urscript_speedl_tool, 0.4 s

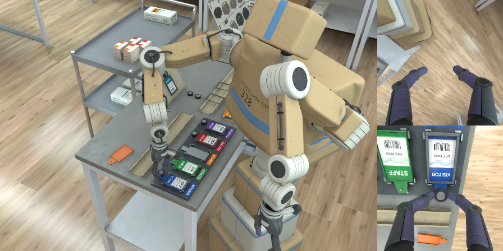R -112 1158 1036, 0 100 0, -48 0 -88, 24, tips 0 -19 146, 0 22 147. L 213 979 607, 0 100 0, 32 0 -95, 53, tips 0 35 146, 0 -35 147. Base. Camera 1204, 0 66 75, 100 0 0

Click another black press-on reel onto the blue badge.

speedl(in_tool([0.002, -0.003, 0.022, 0.01, 0.02, -0.04]), a=5) # right
rq_move(235) # right
set_thumb([0.000, 0.000, 0.000]) # right
set_index([0.000, 0.000, 0.000]) # right
speedl(in_tool([0.000, -0.001, 0.000, 0.00, 0.00, 0.00]), a=5) # left
rq_move(147) # left
set_thumb([0.000, 0.000, 0.000]) # left
set_index([0.000, 0.000, 0.000]) # left
set_base([0.000, 0.000, 0.000])
